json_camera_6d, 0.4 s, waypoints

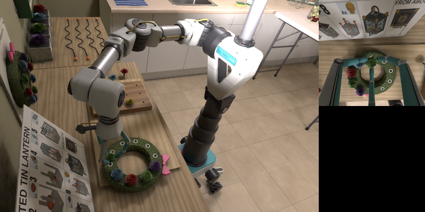R -175 180 763, -15 72 68, 21 -65 73, 33, tips 0 -22 198, 20 12 199, -20 11 198. Camera 772, 14 -72 -68
{"arm": {"position": [-0.175, 0.180, 0.763], "rotation": [-0.967, -0.250, 0.057, 0.211, -0.652, 0.728], "gripper": 0.033, "thumb": [0.000, -0.022, 0.198], "index": [0.020, 0.012, 0.199], "middle": [-0.020, 0.011, 0.198]}}

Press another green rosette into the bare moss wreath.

{"arm": {"position": [-0.177, 0.190, 0.773], "rotation": [-0.967, -0.250, 0.057, 0.211, -0.652, 0.728], "gripper": 0.018, "thumb": [0.000, -0.013, 0.196], "index": [0.003, 0.004, 0.194], "middle": [-0.003, 0.004, 0.193]}}
